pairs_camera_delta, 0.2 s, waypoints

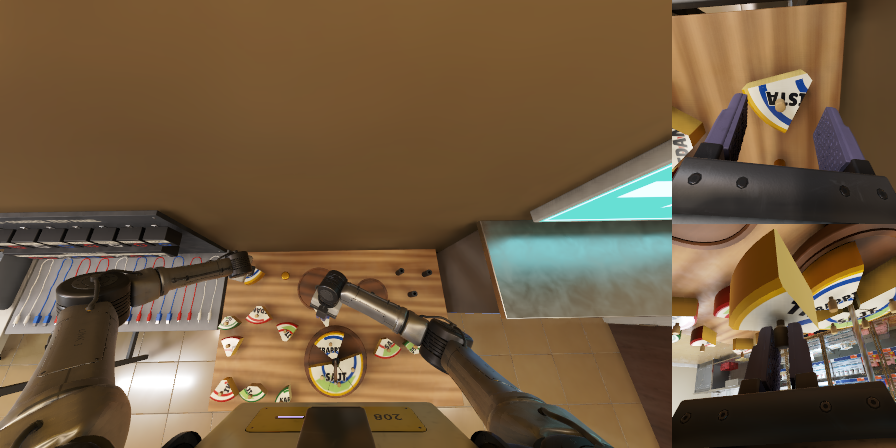R -46 316 791, -21 74 64, 90 40 -16, 12. L -370 180 890, -30 28 91, 24 -91 35, 64. Base. Head 0 69. Camera 1878, 0 -36 -93

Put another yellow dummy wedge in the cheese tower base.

R: position x=-49 y=+28 z=-11 rotation rx=+0.0 ry=-7.1 rz=-18.2 grip=-12 | L: position x=+0 y=+0 z=+0 | base forward=+0 left=+0 turn_left=+0.0 | head pan=-0.1 tilt=+0.0
